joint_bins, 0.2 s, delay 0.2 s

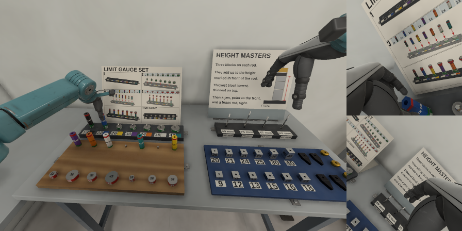R joints 96 55 -41 113 74 -111 46, 480 -291 303, 0 0 -100, 100 0 0, 96, tips 15 -12 123, 21 106 124, 4 106 125. L joints 93 31 -78 57 51 -71 54, 716 310 84, 0 0 -100, -91 -42 0, 24, tips 15 -20 125, 15 -74 126, 7 -44 74. Torso joints 261. Base. Camera 174 -4 463, 81 -4 -59, -5 -100 0

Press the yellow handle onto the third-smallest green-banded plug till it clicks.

129 128 128 128 128 128 128 255 128 128 128 128 128 128 128 128 128 133 131 122 154 133 122 137 63 128 128 128 128 128 128 128 128 128 127 128 128 128
